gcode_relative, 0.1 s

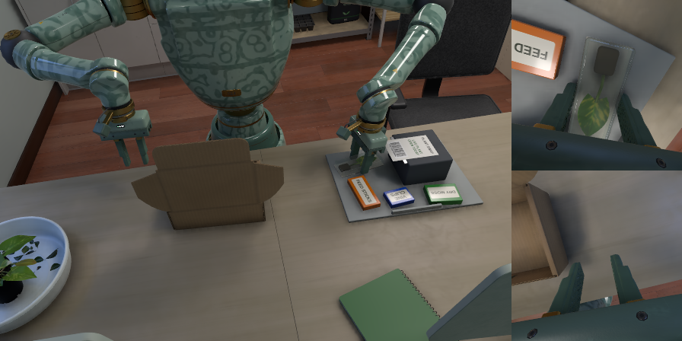R 480 -213 887, 17 1 -98, 8 -100 0, 34. L 411 353 771, 3 -9 -100, -95 -31 0, 50. Base. Camera 1153 146 1510, -70 -7 -71, -1 100 -8

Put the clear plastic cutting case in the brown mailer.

T2 G91 G1 X0.4 Y-3.5 Z5.5 A0.0 B0.0 C0.0 S45.8
